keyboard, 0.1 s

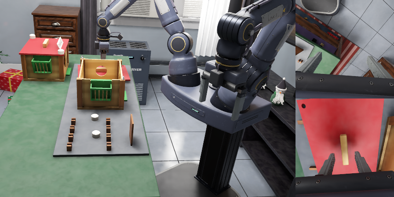R -193 574 1513, 0 100 0, 21 0 -98, 48. L 234 386 741, 0 100 0, 60 0 -80, 110. Base. Camera 660, 4 45 89, 100 -8 0

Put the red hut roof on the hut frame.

R> d1 f7
